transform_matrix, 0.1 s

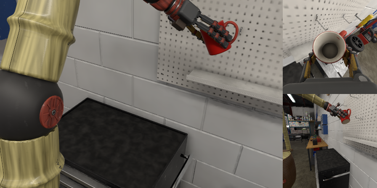R 607 409 596, 79 -20 -59, 10 -90 43, 76. Camera 146 -313 896, 23 82 -53, 97 -26 2
matrix: 0.611 0.101 0.785 0.607 0.399 -0.896 -0.195 0.409 0.684 0.432 -0.588 0.596; gripper: 0.076

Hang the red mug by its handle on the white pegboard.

matrix: 0.606 0.097 0.790 0.613 0.405 -0.892 -0.201 0.413 0.685 0.442 -0.580 0.592; gripper: 0.066
